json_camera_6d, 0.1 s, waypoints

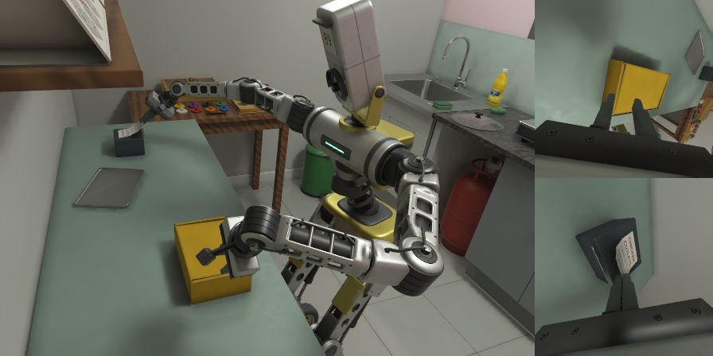R -504 -235 1582, -78 55 30, -61 -53 -59, 0. L -93 179 841, -39 45 80, -25 -89 38, 30. Base. Camera 742, 7 -87 -49
{"right": {"position": [-0.504, -0.235, 1.582], "rotation": [0.168, 0.642, -0.748, -0.606, -0.531, -0.592], "gripper": 0.000}, "left": {"position": [-0.093, 0.179, 0.841], "rotation": [-0.889, 0.051, -0.455, -0.247, -0.890, 0.384], "gripper": 0.030}, "base": [0.000, 0.000, 0.000]}

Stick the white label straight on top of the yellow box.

{"right": {"position": [-0.505, -0.268, 1.553], "rotation": [0.172, 0.643, -0.746, -0.602, -0.531, -0.596], "gripper": 0.000}, "left": {"position": [-0.135, 0.175, 0.870], "rotation": [-0.945, -0.060, -0.321, -0.042, -0.953, 0.301], "gripper": 0.000}, "base": [0.000, 0.000, 0.001]}
